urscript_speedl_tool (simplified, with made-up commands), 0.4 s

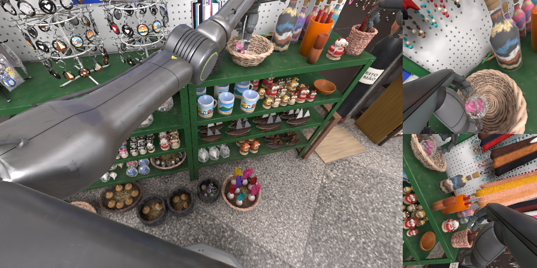R 598 258 657, 43 80 42, -45 -21 87, 60, tips 17 16 148, 28 94 149, 8 95 149, -12 48 78, -25 47 71. L 176 352 782, -1 100 -1, -1 -1 -100, 69, tips 18 -12 148, 28 -99 149, 8 -99 149, -11 -48 79, -26 -47 71. Camera 1300, 0 78 63, 100 0 0

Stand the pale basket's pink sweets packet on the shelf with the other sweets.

right: speedl(in_tool([0.000, 0.000, 0.000, 0.00, 0.00, 0.00]), a=5)
right: rq_move(121)
right: set_thumb([0.000, 0.000, 0.000])
right: set_index([0.000, 0.000, 0.000])
right: set_middle([0.000, 0.000, 0.000])
right: set_ring([0.000, 0.000, 0.000])
right: set_little([0.000, 0.000, 0.000])
left: speedl(in_tool([-0.014, -0.019, 0.082, 0.03, 0.01, 0.07]), a=5)
left: rq_move(102)
left: set_thumb([0.000, 0.000, 0.000])
left: set_index([0.000, 0.000, 0.000])
left: set_middle([0.000, 0.000, 0.000])
left: set_ring([0.000, 0.000, 0.000])
left: set_little([0.000, 0.000, 0.000])
